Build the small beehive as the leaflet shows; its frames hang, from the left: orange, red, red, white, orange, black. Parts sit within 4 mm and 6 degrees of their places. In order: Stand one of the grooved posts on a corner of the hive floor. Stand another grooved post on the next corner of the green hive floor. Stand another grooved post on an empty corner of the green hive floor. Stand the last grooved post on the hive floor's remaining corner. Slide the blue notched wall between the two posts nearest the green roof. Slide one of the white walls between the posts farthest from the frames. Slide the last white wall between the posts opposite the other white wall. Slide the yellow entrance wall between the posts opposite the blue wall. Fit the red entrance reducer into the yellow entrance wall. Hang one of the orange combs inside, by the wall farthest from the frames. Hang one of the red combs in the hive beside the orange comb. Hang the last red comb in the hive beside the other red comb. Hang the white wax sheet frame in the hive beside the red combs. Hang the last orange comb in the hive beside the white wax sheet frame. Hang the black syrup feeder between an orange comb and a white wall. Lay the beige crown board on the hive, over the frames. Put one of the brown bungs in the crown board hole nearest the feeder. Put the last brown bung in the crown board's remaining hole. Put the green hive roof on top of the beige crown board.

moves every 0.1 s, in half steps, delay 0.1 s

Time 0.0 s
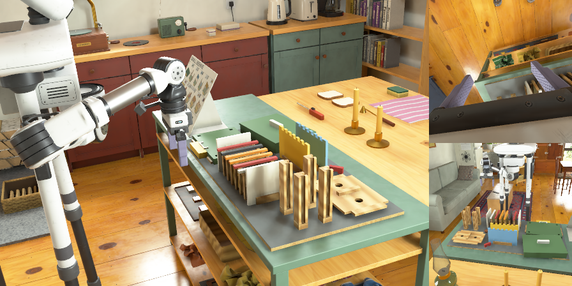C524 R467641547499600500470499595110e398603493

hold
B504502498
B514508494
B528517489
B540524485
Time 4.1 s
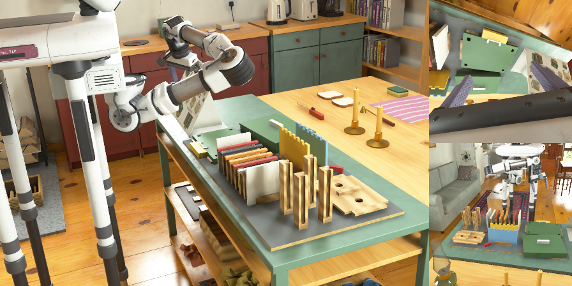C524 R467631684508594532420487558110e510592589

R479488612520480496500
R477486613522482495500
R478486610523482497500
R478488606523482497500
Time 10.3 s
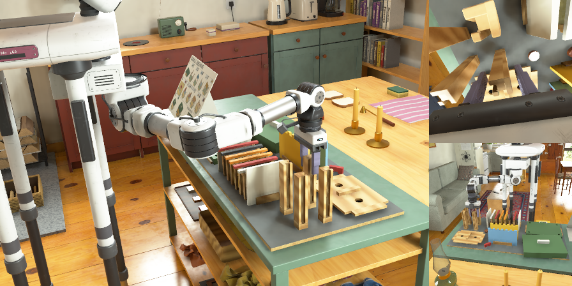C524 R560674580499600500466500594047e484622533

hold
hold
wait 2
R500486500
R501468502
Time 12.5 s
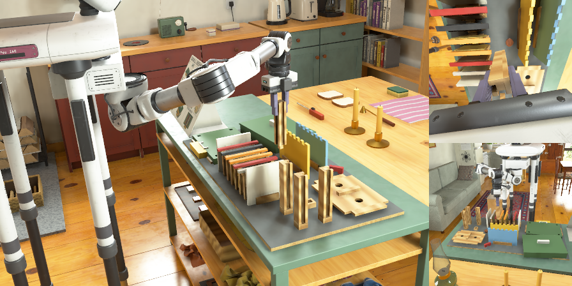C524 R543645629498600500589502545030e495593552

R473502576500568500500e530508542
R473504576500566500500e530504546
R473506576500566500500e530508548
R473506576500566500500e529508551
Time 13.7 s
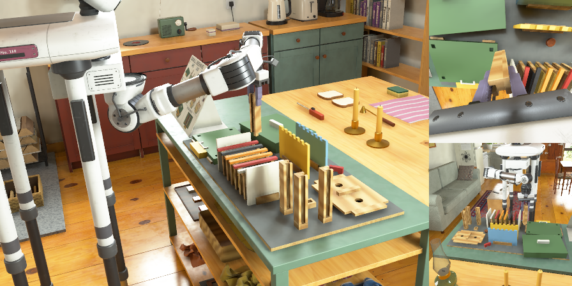C524 R526653677499600501554501416030e511595586

R486556540502536499500
R492540518500516500500
R498524505
R500512500500502500500
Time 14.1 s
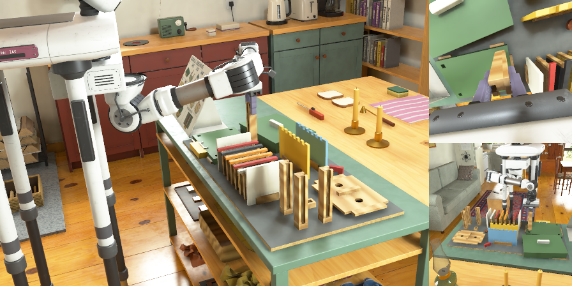C524 R524664684499600501534501406030e514601594

hold
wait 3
R500500500
R500504500
R497506499
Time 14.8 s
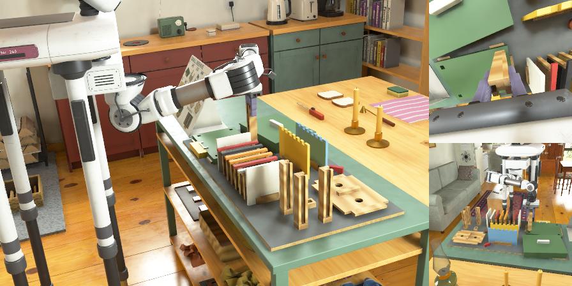C524 R524665684499600501534501406030e514601594

R497508497
R496508495498500501500
R498510496
R500510500
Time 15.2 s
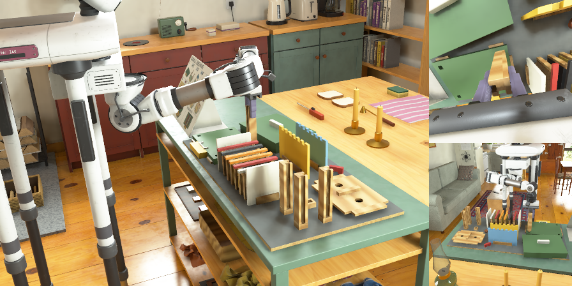C524 R523667683499600500534501406030e514602594

R500510500
R500510500
R500510500
R500510500
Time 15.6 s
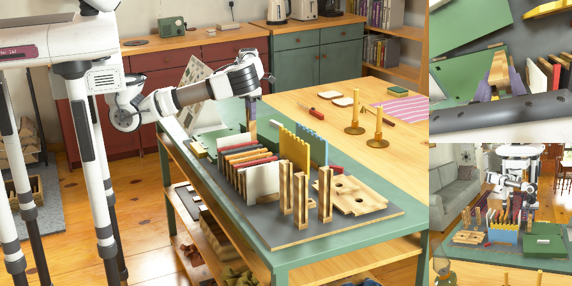C524 R523669683499600500534500406030e515603594

R500510500
R500508500
R500508500
R500508500
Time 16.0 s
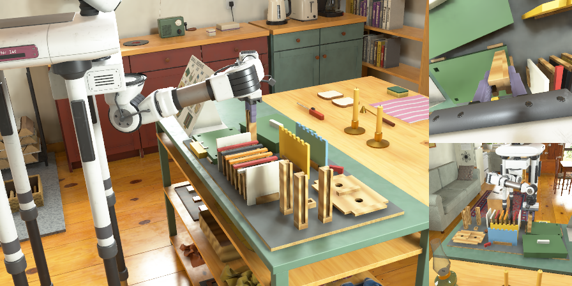C524 R523671683499600500534500406030e515604594

R500506500
hold
hold
R500504500500500500514
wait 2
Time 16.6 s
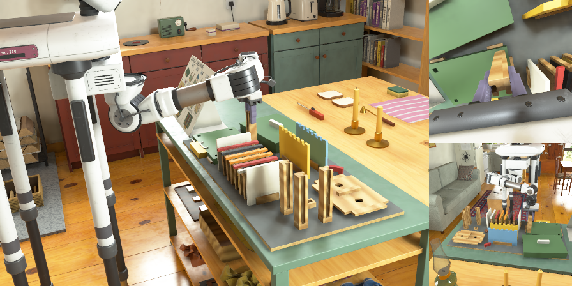C524 R523672683499600500534500406030e515604594

hold
hold
hold
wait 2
R500480500
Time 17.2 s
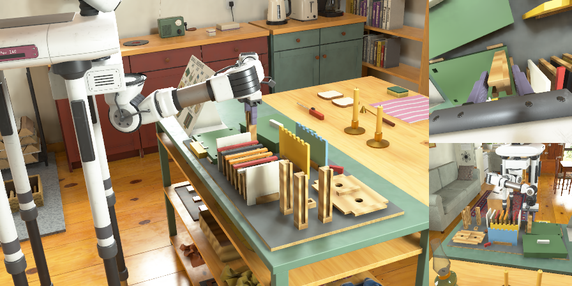C524 R523672683499600500534500406044e515604594

R500454500
R502424499
R501406493500498500509
R511408468500488500500
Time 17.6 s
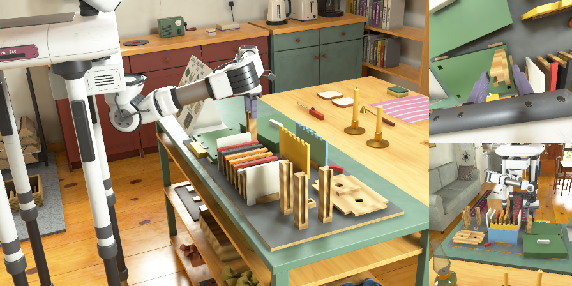C524 R523664683499600500534500406044e514600594

R521424440500478500500
R532450414501470502500
R537470401501464502500
R539486394498462501500
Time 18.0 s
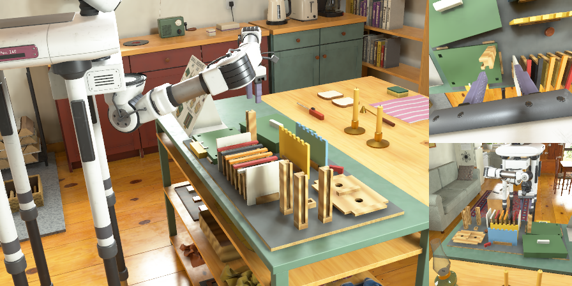C524 R527647672499600501547501412053e510594584

R539496394497462499500
R539502394500462500500
R539506394500462500500e476534425
R539508394498462501500e473534429
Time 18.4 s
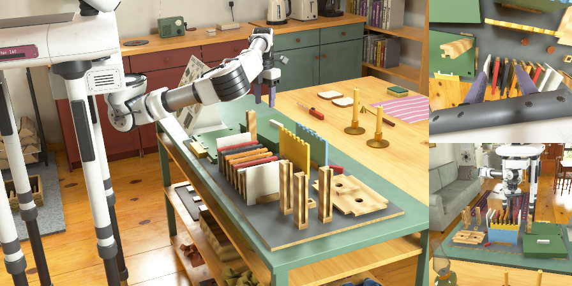C524 R535646650499600501570501428053e505598566

R539510394500462500500
R539514394500462500500
R539516394500462500500
R539516394497462499500e458496450
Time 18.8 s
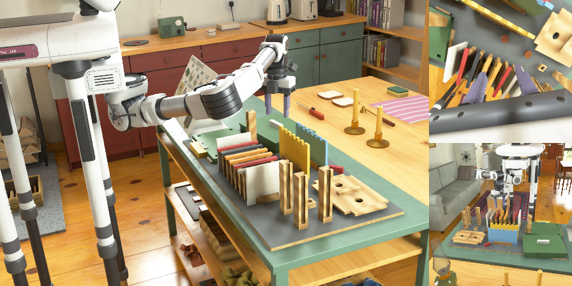C524 R544648627498600501587502450053e498605551

R539514394499460498500e458490455
R537514394500460500500
R538516396500462500500
R539518394500462500500
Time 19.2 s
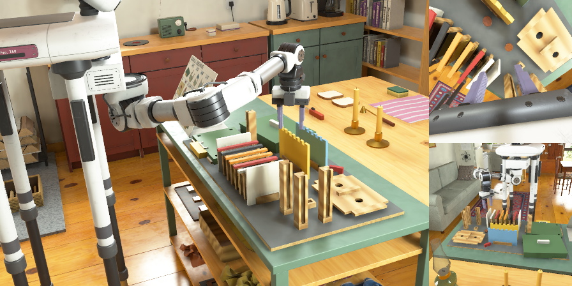C524 R552651605498600501597502477053e490606541

R539516394500462500500
R539516394499462498500
R539516394499462498500
R538516396497462499500
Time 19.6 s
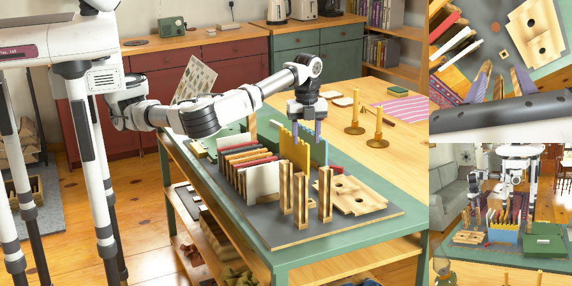C524 R560654583498600501600502505053e485610535

R535514400497464499500
R529510421499470498500
R519508447500480500500
R510504472500490500500
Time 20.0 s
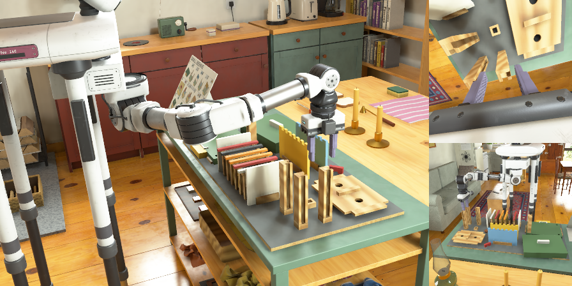C524 R567657562498600501596501529053e483613533

hold
hold
hold
hold
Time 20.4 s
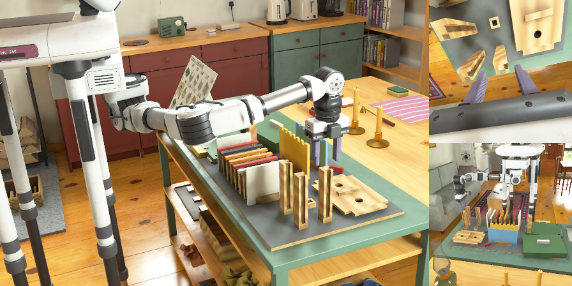C524 R568658559498600501594501534053e484613533

R501518502
R502538504
R501558502
R500566500
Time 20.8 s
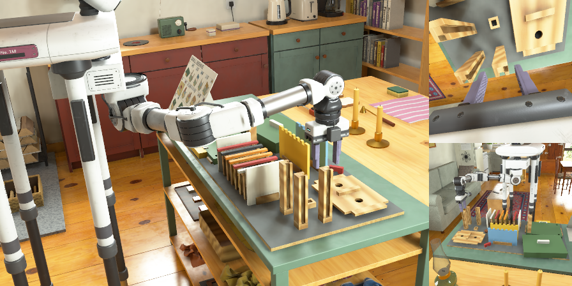C524 R568662559498600501594501534053e484615533

R500556500
R500536500499498498500
R500518500
R500506500500500500500
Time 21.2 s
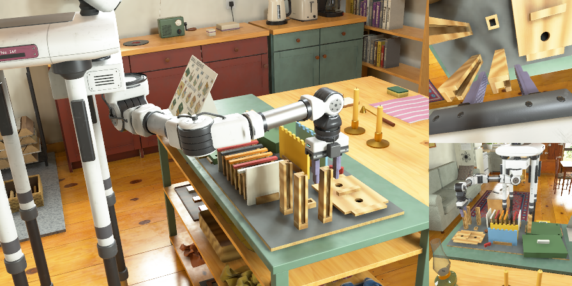C524 R568673559499600501594501534053e483620532

R500500500
R500500500500500500467
hold
hold
hold
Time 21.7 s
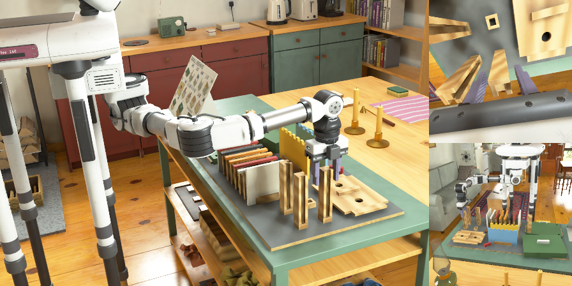C524 R568674559499600501594501534053e483621532

hold
hold
hold
hold
R500484500
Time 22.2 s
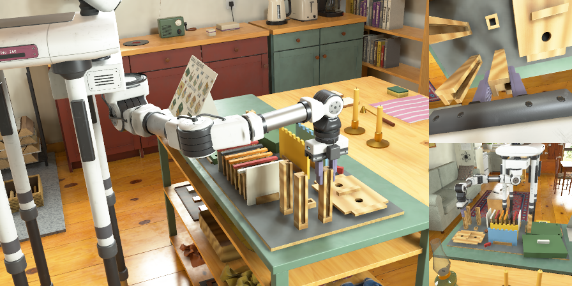C524 R568674559499600501594501534030e483621532

R500466500
R498442505500502500500
R493424516500504500500
R486418540500510500500
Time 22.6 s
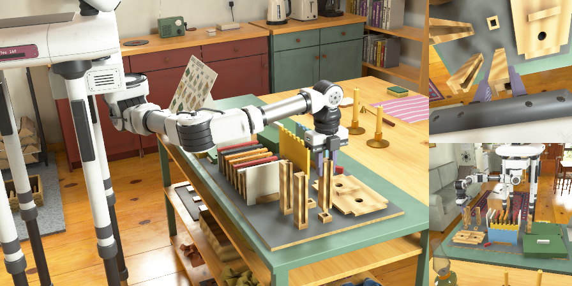C524 R568665560499600501594501533030e483618532

R478422563500516500500
R473432582500520500500e502444514
R468444591501522502500e503442518
R466454596501524502500
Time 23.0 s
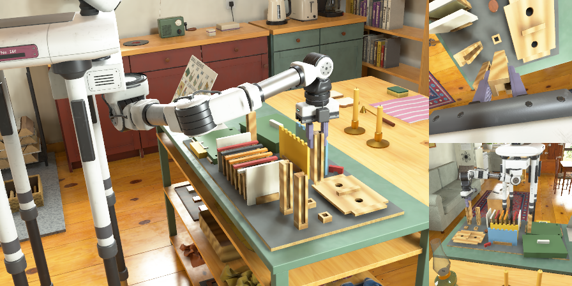C524 R563650574499600500598501522030e483607534

R464460597500524500500
R464464599500524500500
R464466599500526500500
R463470599501526502500
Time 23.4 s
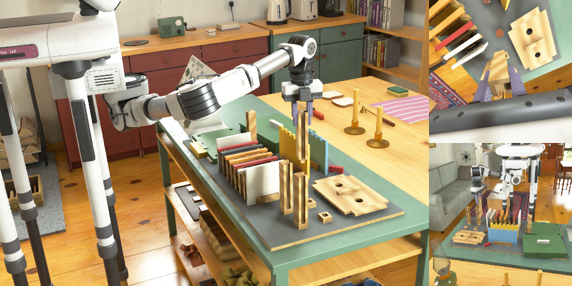C524 R556641594499600500600501504030e486599539

R463472601501526502500
R463474601502526499500e529484540
R463476601502526499500
R463478601500526500500
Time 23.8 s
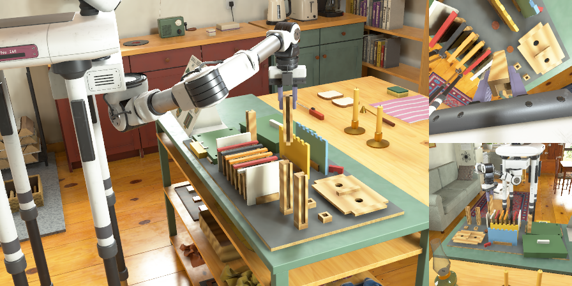C524 R548635615499600500599501484030e491593547

R462478602500526500500
R462478602500526500500
R463480601501526502500e529482561
R464482603501526502500e533492566
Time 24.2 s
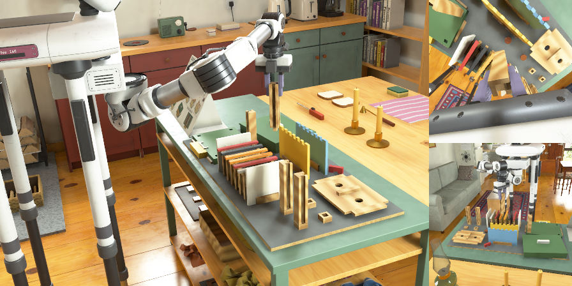C524 R540631637499600500594501466030e496587558

R462484604500526500500e538506571
R462484602500526500500e533502575
R462486602502526499500
R462488602502526499500e522494582
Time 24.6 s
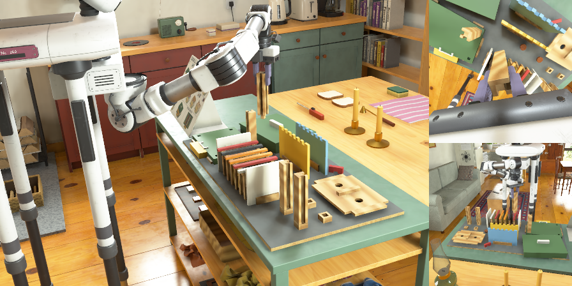C524 R533628659498600499586501448030e504587573

R462490602500526500500e525506587
R462494604500526500500e518500592
R462498604500526500500
R460500605500526500500
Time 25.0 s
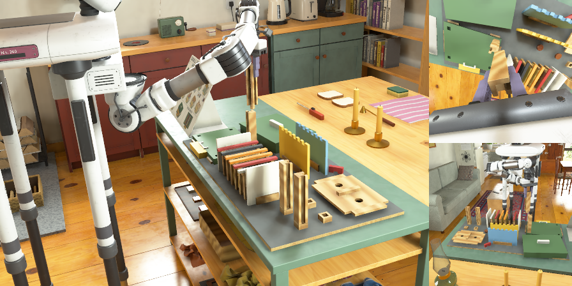C524 R525626681499600499574500433030e508586592

R462504604502526499500e503508592
R463512601502526499500e504524595
R463520601500526500500e498522596
R463526599500526500500
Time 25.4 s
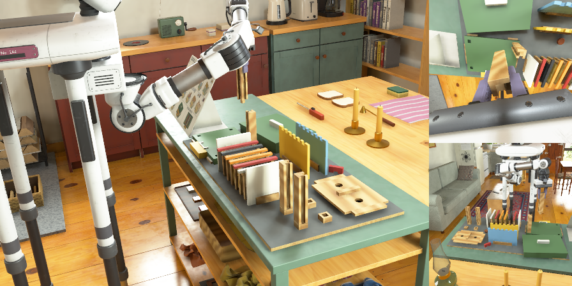C524 R517628702499600499560500420030e509587612

R462532598502524499500
R466546592502524499500
R470560586500522500500
R474576575500518500500
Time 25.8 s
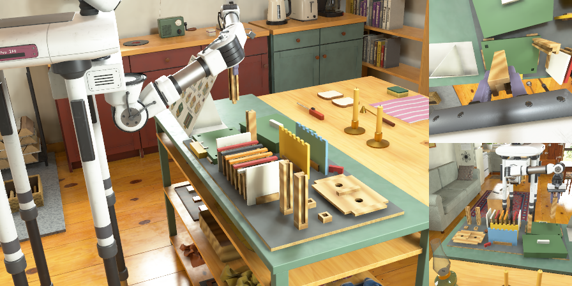C524 R509636723499600499544499410030e506590632

R478586563502516499500
R486596545502512499500
R492596529
R497576514500502500500
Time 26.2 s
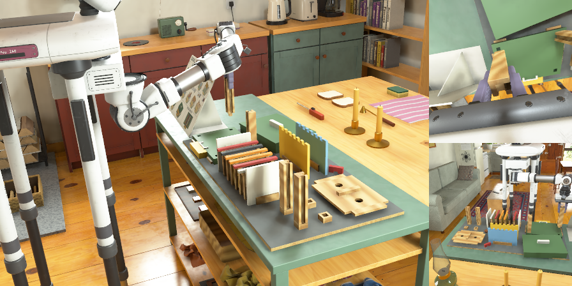C524 R505655735499600499535499406030e503598644

R498550505500502500500
R500526500
R500512500
R502504499
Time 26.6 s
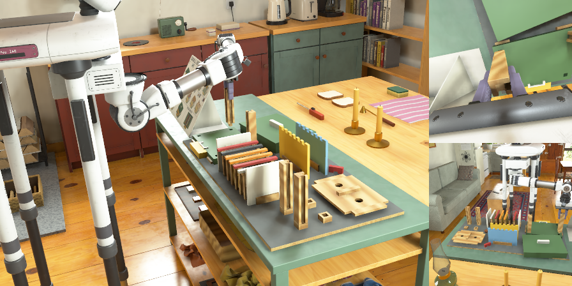C524 R504665736499600499534499406030e504604646

hold
hold
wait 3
R500504500
R500508500
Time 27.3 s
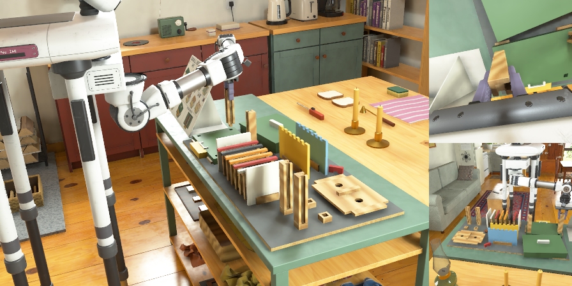C524 R505665736499600499534499406030e504604646

R500510500
R499508498
R499508498
R500510500
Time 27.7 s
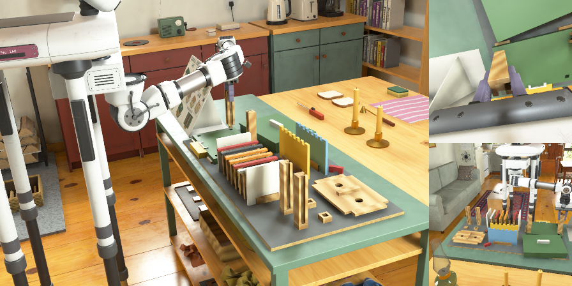C524 R504667736499600499534499406030e504605646

R500510500
R500510500
R500510500
R500510500
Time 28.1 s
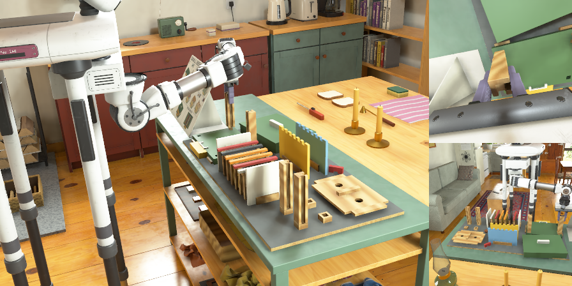C524 R504669736499600499534499406030e505606646

R500510500
R500510500
R500510500
R500508500
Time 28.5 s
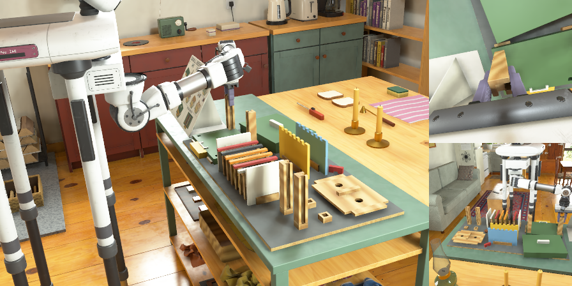C524 R504671736499600499534499406030e505607646

R500506500
R500502500
hold
hold
R500502500502500499514
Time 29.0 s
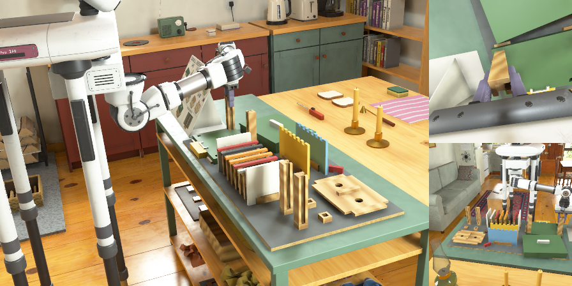C524 R504672736499600499534499406030e505608646

hold
R500502500500500500500
hold
hold
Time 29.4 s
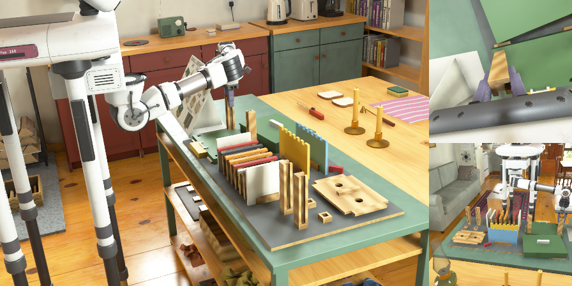C524 R504672736499600499534499406037e505608646

hold
hold
hold
hold
